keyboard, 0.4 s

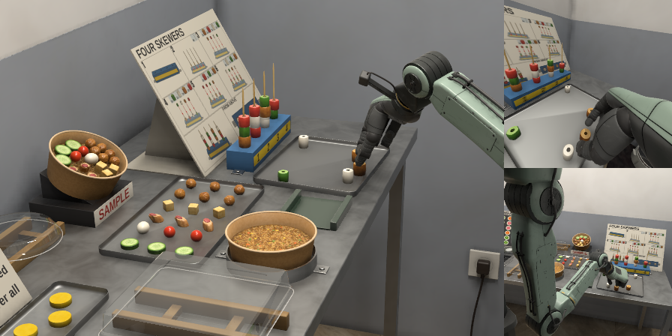R 207 616 1581, -42 91 6, 14 0 99, 19, tips 20 29 148, 20 83 150, 8 52 89, -13 49 79. Base. Camera 672, -1 38 93, 100 2 0

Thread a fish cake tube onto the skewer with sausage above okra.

> d2 f13 w8 x1
